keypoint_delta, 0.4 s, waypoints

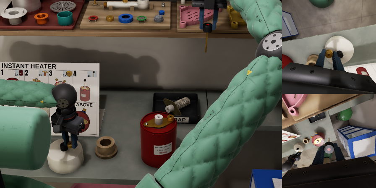R 212 655 1343, -1 100 0, 98 1 -17, 30. L -274 1055 1217, 0 100 0, -89 0 45, 24. Camera 1182, -1 57 82, 100 2 0

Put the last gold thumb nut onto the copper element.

R501502502530499494470499505 L607451520518501477479501524
